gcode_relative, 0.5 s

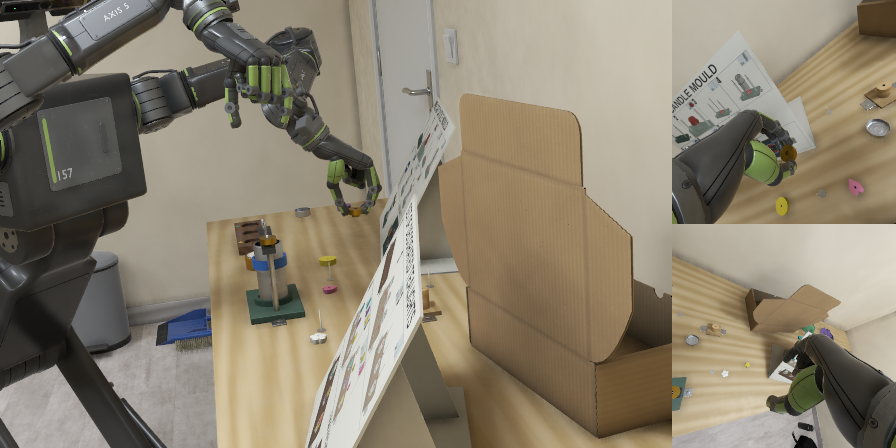R 582 -57 352, -1 -11 -99, 97 22 -3, 39, tips 15 10 125, 15 83 125, 6 44 74, -10 41 66, -22 39 59. L 505 261 134, 1 0 -100, -70 -71 0, 20, tips 15 -27 124, 24 -62 126, 7 -62 125, -10 -43 56, -22 -42 51. Base. Camera 1442 -1027 525, -59 77 -25, 81 58 -10

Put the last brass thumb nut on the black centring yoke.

T1 G91 G1 X0.7 Y-0.2 Z-0.3 A0.0 B0.0 C0.0 S39.0
T2 G91 G1 X-24.0 Y-34.7 Z20.8 A-0.3 B0.2 C12.2 S5.3
